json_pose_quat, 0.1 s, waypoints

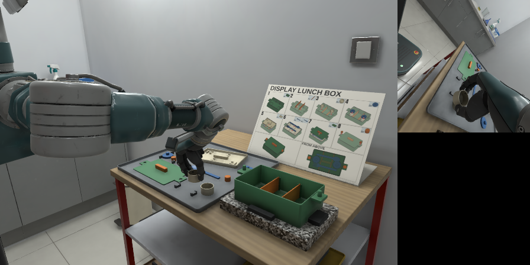R 348 -386 92, 25 -5 -97, 19 98 0, 33, tips 16 23 124, 24 71 125, 6 71 125, -10 41 57, -21 41 52. Base. Camera -190 -855 434, 73 61 -30, 63 -78 -4
{"arm": {"position": [0.348, -0.386, 0.092], "rotation": [0.129, 0.093, 0.987, -0.013], "gripper": 0.033, "thumb": [0.016, 0.023, 0.124], "index": [0.024, 0.071, 0.125], "middle": [0.006, 0.071, 0.125], "ring": [-0.010, 0.041, 0.057], "little": [-0.021, 0.041, 0.052]}, "base": [0.000, 0.000, 0.000]}

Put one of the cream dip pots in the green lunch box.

{"arm": {"position": [0.357, -0.429, 0.132], "rotation": [0.129, 0.208, 0.969, -0.023], "gripper": 0.018, "thumb": [0.017, 0.037, 0.121], "index": [0.023, 0.061, 0.123], "middle": [0.006, 0.066, 0.123], "ring": [-0.010, 0.043, 0.056], "little": [-0.021, 0.040, 0.052]}, "base": [-0.001, -0.001, 0.000]}
